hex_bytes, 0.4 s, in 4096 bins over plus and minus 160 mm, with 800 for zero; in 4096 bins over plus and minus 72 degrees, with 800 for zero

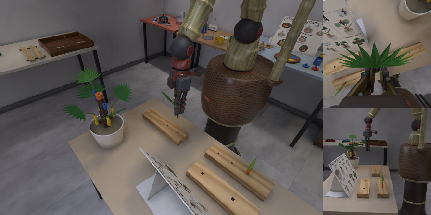R 74 520 619, 1 100 -1, -41 1 91, 12. Camera 827, 0 64 77, 100 0 0

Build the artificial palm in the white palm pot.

C11B2965280D7FD467F02
